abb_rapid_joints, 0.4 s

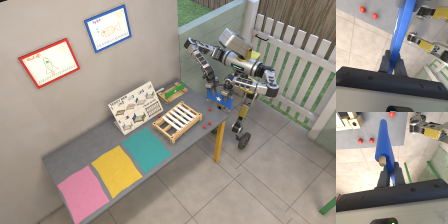R joints 130 31 -119 114 128 -54 156, 371 -35 264, 0 34 -94, -100 0 0, 12. L joints 109 29 -94 110 107 -89 -9, 371 67 254, 0 0 -100, -100 0 0, 12. Torso joints 402. Base. Camera 1588 633 1606, -47 -47 -75, -64 76 -7
T_ROB_R: MoveAbsJ [129.6,31.2,-118.7,114.0,127.8,-54.3,155.8], vmax, fine, tool0;
T_ROB_R: g_MoveTo 11.6;
T_ROB_L: MoveAbsJ [108.7,29.0,-93.9,110.5,107.0,-89.1,-8.9], vmax, fine, tool0;
T_ROB_L: g_MoveTo 11.5;
Set_torso [401.6];
Set_base [0.0,0.0,0.0];

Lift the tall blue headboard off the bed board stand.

T_ROB_R: MoveAbsJ [129.7,31.1,-118.7,114.2,127.7,-54.1,156.0], vmax, fine, tool0;
T_ROB_R: g_MoveTo 35.6;
T_ROB_L: g_MoveTo 0.0;
